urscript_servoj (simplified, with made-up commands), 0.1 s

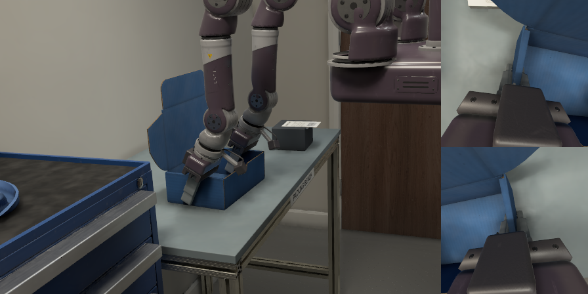R joints -23 60 35 81 26 -23 -4, 486 -52 807, 46 0 -89, 1 -100 0, 14. L joints -1 55 42 82 2 -26 0, 481 188 804, 44 1 -90, 2 -100 0, 13. Torso joints 817. Base. Camera -206 1253 1266, 47 -84 -26, -88 -47 -6
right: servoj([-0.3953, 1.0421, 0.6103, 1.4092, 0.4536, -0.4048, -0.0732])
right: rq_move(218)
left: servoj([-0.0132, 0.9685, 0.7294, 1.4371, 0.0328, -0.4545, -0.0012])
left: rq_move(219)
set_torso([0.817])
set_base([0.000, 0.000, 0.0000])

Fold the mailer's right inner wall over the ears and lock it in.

right: servoj([-0.3142, 1.0831, 0.5799, 1.3492, 0.4038, -0.3723, -0.1143])
right: rq_move(255)
left: servoj([-0.0743, 1.0169, 0.6733, 1.3621, 0.1092, -0.3817, -0.0162])
left: rq_move(237)
set_base([0.000, 0.000, -0.0004])
